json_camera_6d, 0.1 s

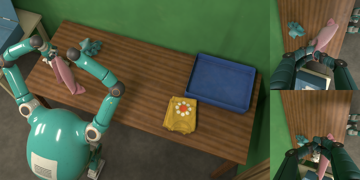R -289 -157 1631, 15 14 98, -30 95 -9, 0, tips 0 -1 141, 12 3 144, -12 1 143. L -516 -222 1699, 12 19 97, -28 95 -15, 0, tips 0 6 141, 12 -9 144, -12 -10 145. Base. Camera 1775, -3 -46 -89
{"right": {"position": [-0.289, -0.157, 1.631], "rotation": [0.941, 0.284, -0.184, -0.303, 0.949, -0.086], "gripper": 0.000, "thumb": [0.000, -0.001, 0.141], "index": [0.012, 0.003, 0.144], "middle": [-0.012, 0.001, 0.143]}, "left": {"position": [-0.516, -0.222, 1.699], "rotation": [0.951, 0.259, -0.170, -0.285, 0.947, -0.151], "gripper": 0.000, "thumb": [0.000, 0.006, 0.141], "index": [0.012, -0.009, 0.144], "middle": [-0.012, -0.010, 0.145]}, "base": [0.000, 0.000, 0.000]}

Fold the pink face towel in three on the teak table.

{"right": {"position": [-0.289, -0.157, 1.631], "rotation": [0.941, 0.283, -0.185, -0.302, 0.949, -0.087], "gripper": 0.000, "thumb": [0.000, 0.013, 0.133], "index": [0.012, -0.010, 0.138], "middle": [-0.012, -0.008, 0.138]}, "left": {"position": [-0.516, -0.222, 1.699], "rotation": [0.951, 0.258, -0.170, -0.284, 0.947, -0.151], "gripper": 0.000, "thumb": [0.000, -0.009, 0.134], "index": [0.012, 0.004, 0.138], "middle": [-0.012, 0.004, 0.138]}, "base": [0.000, 0.000, 0.000]}
